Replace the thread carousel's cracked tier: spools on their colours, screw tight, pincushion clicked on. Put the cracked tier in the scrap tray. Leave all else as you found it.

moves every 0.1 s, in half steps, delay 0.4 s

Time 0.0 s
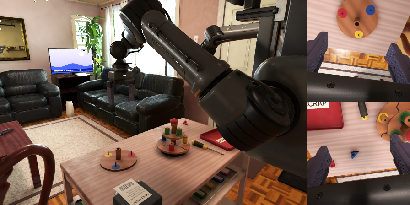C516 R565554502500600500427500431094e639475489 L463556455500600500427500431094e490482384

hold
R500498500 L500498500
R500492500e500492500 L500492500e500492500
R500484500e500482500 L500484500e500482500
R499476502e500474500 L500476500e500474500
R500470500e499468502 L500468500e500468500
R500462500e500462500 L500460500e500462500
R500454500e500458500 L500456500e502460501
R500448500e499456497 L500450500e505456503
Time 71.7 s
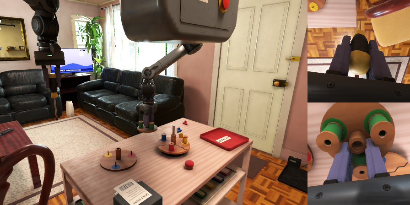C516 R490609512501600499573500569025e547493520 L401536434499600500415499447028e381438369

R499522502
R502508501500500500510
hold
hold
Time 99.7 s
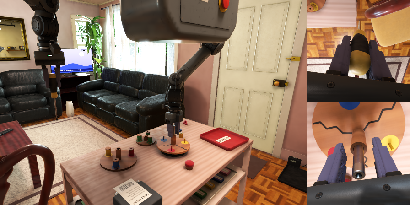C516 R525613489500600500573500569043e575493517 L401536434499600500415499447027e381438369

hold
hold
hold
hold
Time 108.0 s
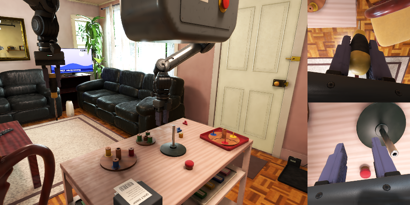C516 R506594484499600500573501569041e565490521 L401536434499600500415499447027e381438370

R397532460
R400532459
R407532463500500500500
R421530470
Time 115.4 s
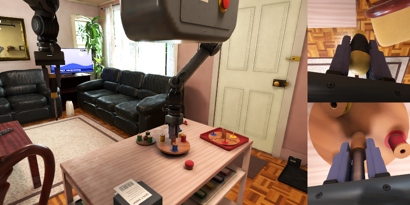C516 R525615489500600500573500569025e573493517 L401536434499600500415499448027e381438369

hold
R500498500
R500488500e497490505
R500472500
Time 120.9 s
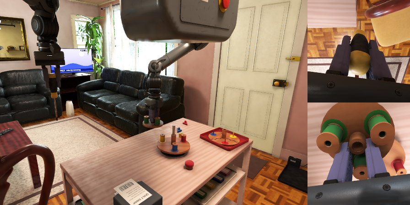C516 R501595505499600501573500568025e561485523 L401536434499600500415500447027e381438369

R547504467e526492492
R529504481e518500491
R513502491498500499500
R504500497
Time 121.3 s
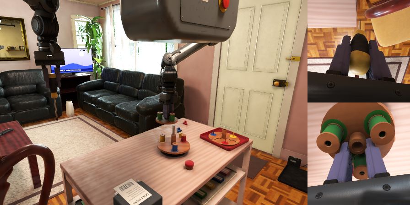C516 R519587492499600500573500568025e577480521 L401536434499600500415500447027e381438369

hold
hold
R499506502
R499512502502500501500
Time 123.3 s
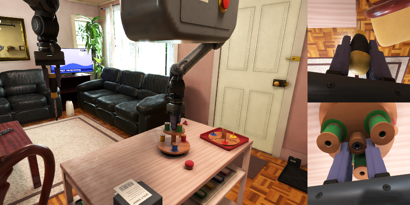C516 R526601488500600500573500568025e579485519 L401536434499600500415499447027e381438369

hold
hold
hold
hold
hold
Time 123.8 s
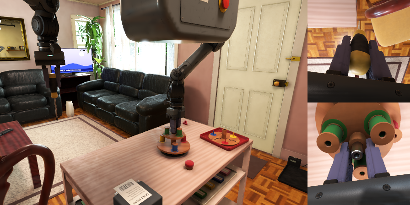C516 R526605488500600500573500568025e578488518 L401536434499600500415499448027e381438369

R500498500
R500488500
R500474500
R500454500
R500444500
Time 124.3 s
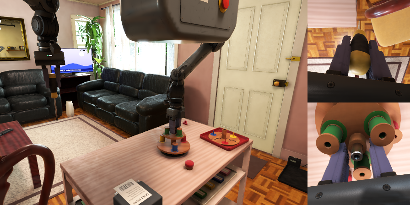C516 R526606488500600500573500568035e578488518 L401536434499600500415499447027e381438369

R500454500
R499472502500500500506
R504488511
R509496524
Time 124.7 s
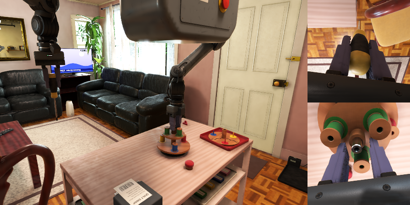C516 R526600488500600500573500568035e580485519 L401536434499600500415500447027e381438369

R516500545
R524500567
R532504582
R534512591e524472496
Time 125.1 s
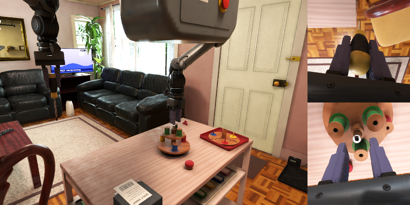C516 R527593489500600501573500568035e582482519 L401536434499600500415499447027e381438369

R534530596e509484500
R534550596e496506500
R532568582
R525576569
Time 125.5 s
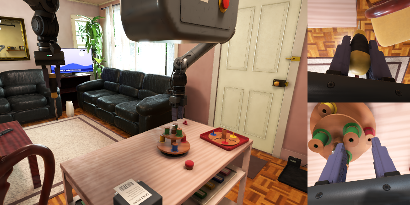C516 R532593502500600500573500568041e589477518 L401536434499600500415500447027e381438369

R516574545
R508564526
R504544511
R501522503
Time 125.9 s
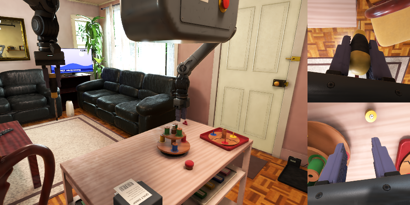C516 R539603523500600500573500568041e588477518 L401536434499600500415499447027e381438369

R502508501501500498500
hold
hold
hold
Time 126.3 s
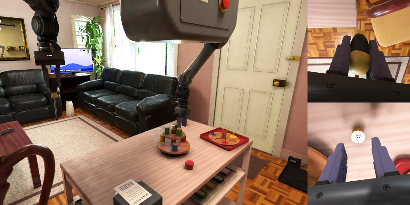C516 R542617529500600500573500569041e582485518 L401536434499600500415499447027e381438369

R498510499
R496524498
R497540496
R499550497
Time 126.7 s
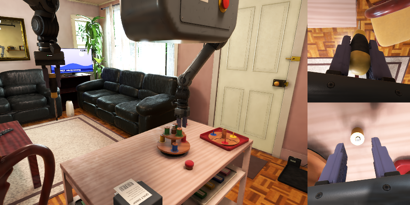C516 R542618530500600500573499569041e581485518 L401536434499600500415499447027e381438369

R501540498499500502500
R500520500499500502477
R501506503500500500500
R500502500
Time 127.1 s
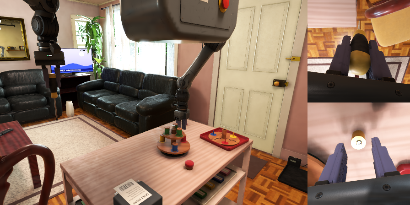C516 R541623529500600500573499569041e578489518 L401536434499600500415499447027e381438369

hold
hold
hold
hold
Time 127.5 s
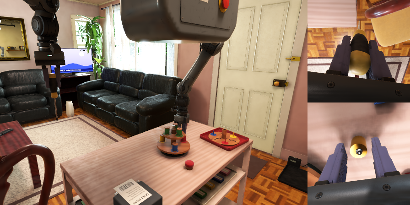C516 R541629529500600500573500569041e575493517 L401536434499600500415499447027e381438369

hold
hold
hold
R500498500500500500490
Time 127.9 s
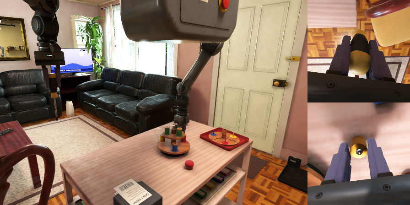C516 R541629529500600500573500569025e575493517 L401536434499600500415499447027e381438369

R500488500
R499474502
R499452502
R497432496
R494420484500504500500
R487418467500508500500
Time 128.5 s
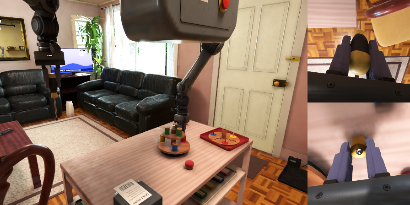C516 R542627529500600500573500569025e576492517 L401536434499600500415499447027e381438369

R476420444500514500500
R469420426498518499500
R464422412498522499500e513474502
R461428409500524500500
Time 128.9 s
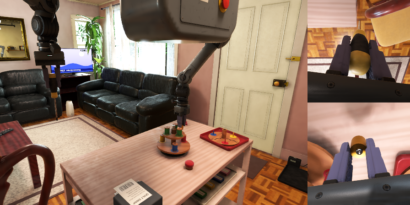C516 R541612527500600501574500567025e584483518 L401536434499600500415500448027e381438369

R462450407500524500500
R463474410498522499500
R469490426498518499500
R477500445498512499500
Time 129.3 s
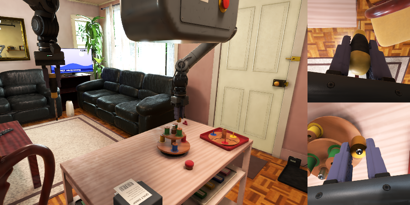C516 R533594510500600501583500555025e590476518 L401536434499600500415500447027e381438369

R488502470500508500500
R493500486
hold
hold
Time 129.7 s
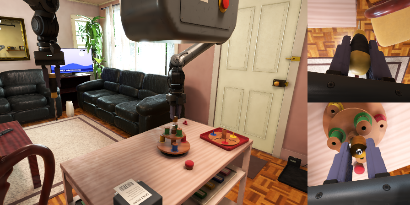C516 R526589492500600500591500542025e585479519 L401536434499600500415499447027e381438369

hold
R500506500
R499512502
R499516502
R500518500
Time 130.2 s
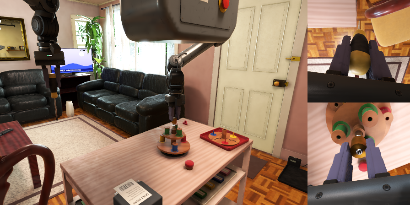C516 R525589489500600500592500540025e582481520 L401536434499600500415499448027e381438369

R500516500
R500512500
R502506501
hold
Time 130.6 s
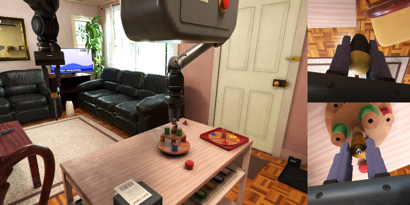C516 R525591489500600500592500540025e581482519 L401536434499600500415499447027e381438369

R500500500
hold
hold
hold
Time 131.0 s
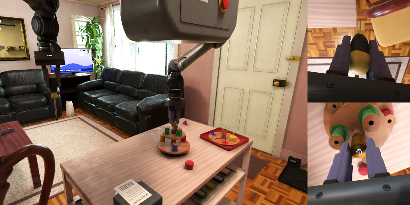C516 R525594489500600500592500540025e581483519 L401536434499600500415499447027e381438369

R500504500
R500508500
R500510500
R500510500498502499516
R500506500
R500502500500500500500
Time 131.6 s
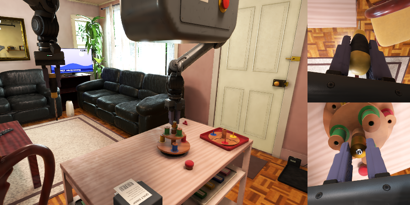C516 R525595489500600500592500540025e581484519 L401536434499600500415499447027e381438369

R500500500
hold
hold
R500498500
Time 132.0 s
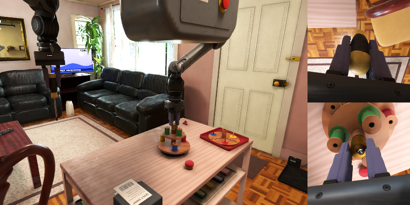C516 R525597489500600500592500539028e580485519 L401536434499600500415499447027e381438369

R500488500
R500476500e502484505
R499454502
R499440502
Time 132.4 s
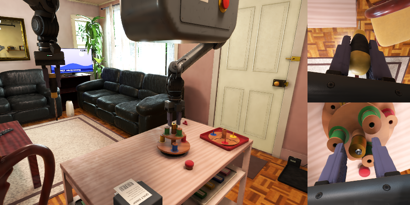C516 R525597489500600500592500539041e580485519 L401536434499600500415499447027e381438369

R502444501
R500460500
R500480500
hold
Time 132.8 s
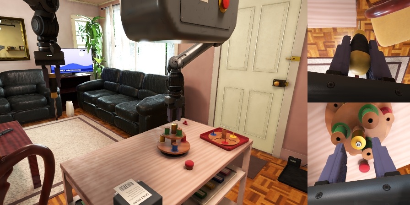C516 R525589489500600500592500539041e581481520 L401536434499600500415500447027e381438369

hold
hold
B499496500
B497487500
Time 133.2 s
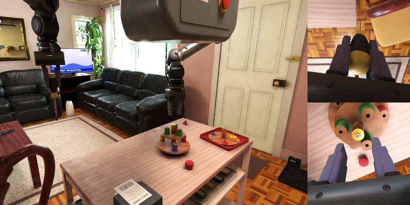C516 R525582489500600500592500539041e583477520 L401536434499600500415499447027e381438369

B494475500
B490463500
B487453500
B486446500
B485442500
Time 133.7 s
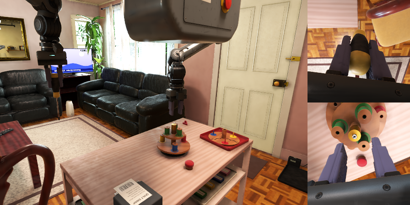C516 R528582491500600500592500539041e585478521 L404536436499600500415499447027e383438371

B484441500
B485444499
B487449499
B489457500
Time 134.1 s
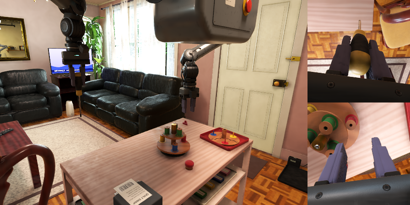C516 R548582502500600500592500539041e603478531 L424536447499600500415500447027e401438380

B491467500
B494478500
R496500498 B497491500
hold
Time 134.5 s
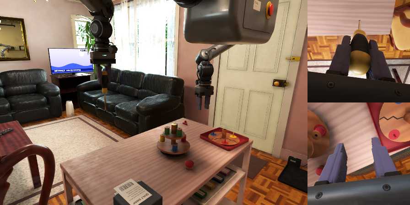C516 R570582514500600500592500539041e626478543 L446536459499600500415500448027e424438393

hold
hold
hold
hold
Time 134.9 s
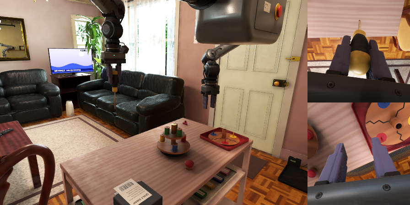C516 R578582518500600500592500539041e636477549 L454536463499600500415499448027e434438398

R493494497502494505506 L512494503500502500500
R486488493505488513500 L526488510500506500500
R473490487510476525500 L549492519500510500500
R460496481516466536500 L570500526500514500500
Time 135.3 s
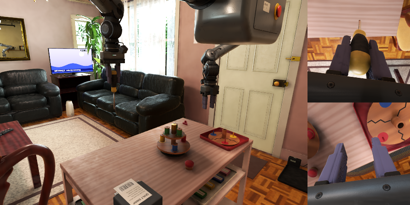C516 R577582517500600500592500539041e635478548 L453536462499600500415499448027e433438398

R457502480517464539500 L578510528500516500500
R457508480517464539500 L578518528501518498500e517502563
R455510479519464540500 L578522528501518498500
R453510478520460542500 L581522529501518498500
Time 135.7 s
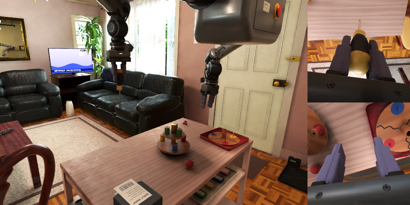C516 R572580515486599504585510552047e640477547 L461535466499600500412499452027e434438402

R453510478521458545500 L587524532500518500500
R448510473523456550500 L592526535500520500500
R446510468524452553500 L600528536501520498500e551518588
R445510463525448556500 L604528538501522498500e563518592
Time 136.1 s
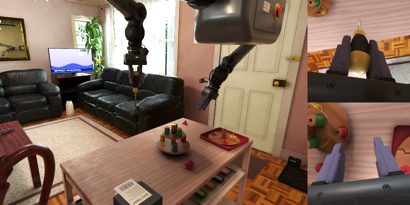C516 R562582510456590509562523575047e649478541 L479539472500600500406500465027e438439416

R445510461525448556500 L605528540501522498500e569524588
R447510462524450553500 L599528538501520498500e568526576
R453512463521454550500 L589528531500520500500e567526565
R462510469518462542500e448548498 L569522523502516501500e553520547
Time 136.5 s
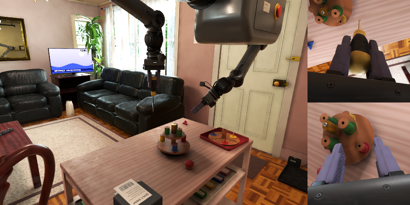C516 R551584504425566501522524594047e648486539 L500545480500600500402500480027e447443435

R474508475514470531500 L545514517503510499500e536512528
R483504485508482517500 L520506509
L507502503
hold
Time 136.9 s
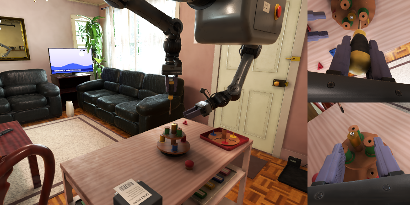C516 R540587496409535478480507598047e638499538 L521551487501600500400501495027e462449453

L500500500
hold
hold
hold
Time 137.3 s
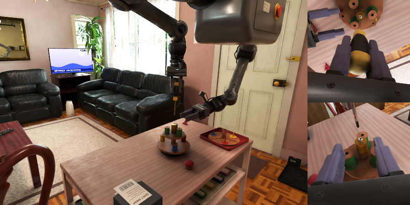C516 R537588493408526469468500595047e632504537 L526553489501600501400501498027e467450457

R498500499 L498500499
hold
R498500499
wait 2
L498504499497500501500
L497512501
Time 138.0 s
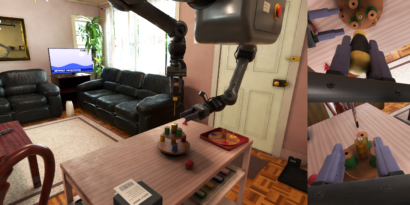C516 R537588493408526470469500595047e632504537 L525553489501600501400501498027e467450457

L497522501
L500530500500502500500
L500528500500514500500
L500522500500530500500
L500514500500558500500e510488507
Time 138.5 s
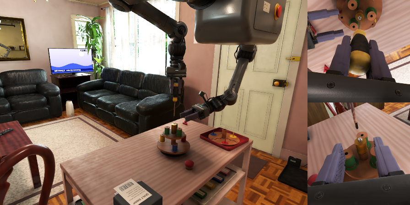C516 R537588493408526470469500595047e632504537 L525554489501600500400501498027e467451457

L498508499500584500500e514474509
L499508497499590502500e515472509
L499508497499582502500e520478509
L499506497499556502500
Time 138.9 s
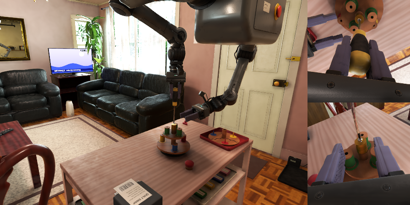C516 R537588493408526470469500595047e632504537 L525560489501600500400501510027e468455458

L497506496501528503500
hold
L498506499499502502500
hold
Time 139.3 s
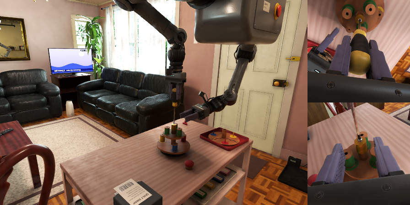C516 R537588493408526470469500595047e632504537 L525560489501600499426502567027e472449460

hold
L497506496500516500500
L497506496500536500500
L497506496499564502500e518480509
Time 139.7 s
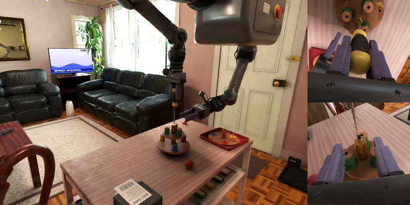C516 R537588493408526470469500595047e632504538 L525560489501600499435502576027e472448460

L499506497501590503500
L497506496501604503500e513492506
L496506498499610502500e497512501
L496506498499614502500
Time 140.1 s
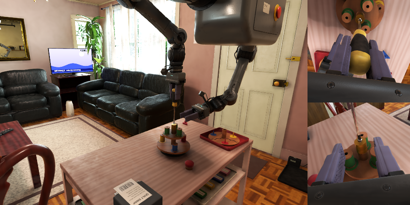C516 R537588493408526470469500595047e632504538 L525560489501600499446502584027e473447460

L496506498500614500500e505500503
L496506498502612501500e500506500
L496506498502612501500e504504502
L497506501499614502500e499508502
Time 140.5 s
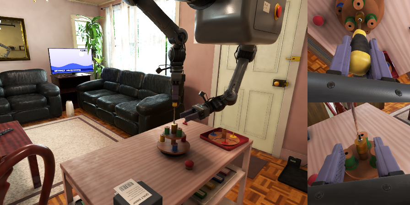C516 R537588493408526470468500595047e632504537 L525560489500600499519501598027e475444461

L497506501499614502500
L497506501502612501500e502502501
L498506499502614501500e498504499
R500500500 L499506502502614501500e500504500
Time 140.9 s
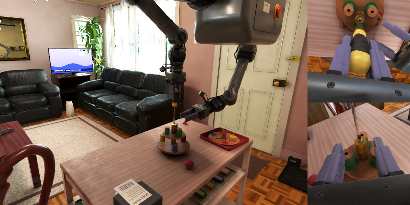C516 R537588493408526470469500595047e632504538 L525560488499600499587501550027e475443461

L499506502500614500500e494510499
L499506502500612500500e497506501
L500506500500612500500e500502500
L500506500500612500500e502500501
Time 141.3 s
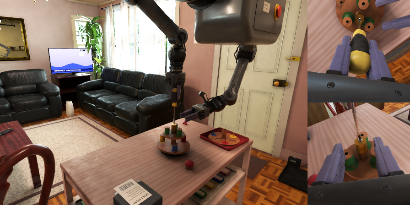C516 R537588493408526470469500595047e632504537 L524560489499600500594501466027e475443461

L500506500500614500500e502500501
L502506501500614500500e507496503
L503506499500610500500
L503506499502600501500
